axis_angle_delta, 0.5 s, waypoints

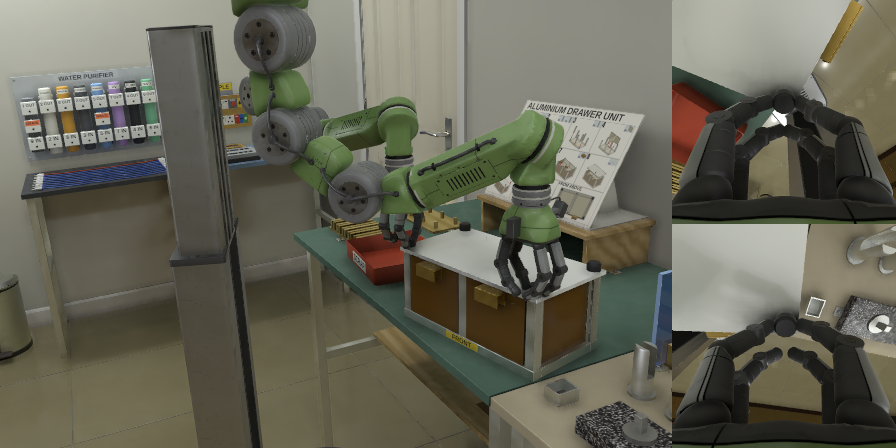R 476 -389 177, 0 0 -100, 57 -82 0, 21, tips 19 -17 147, 18 21 147, -18 12 144, -18 -10 144. L 307 -91 177, 0 -1 -100, -58 -81 0, 19, tips 19 17 146, 18 -18 146, -18 -5 142, -18 6 142. Base. Camera 130 -1343 621, 3 95 -30, 100 -5 -6

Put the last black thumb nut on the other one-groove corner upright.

right position: 0.6 -0.7 0.1; rotation: 0.01 0.01 1.00 22.5; gripper: 3.1; thumb: 0.0 -0.6 -0.1; index: 0.0 0.6 -0.1; middle: 0.0 0.6 0.0; ring: 0.0 -0.7 0.0
left position: 0.5 0.4 0.1; rotation: 0.03 0.00 -1.00 18.7; gripper: 2.4; thumb: 0.0 0.2 0.0; index: 0.0 -0.3 0.0; middle: 0.0 -0.2 0.0; ring: 0.0 0.2 0.0
base: 0.0 0.0 0.0
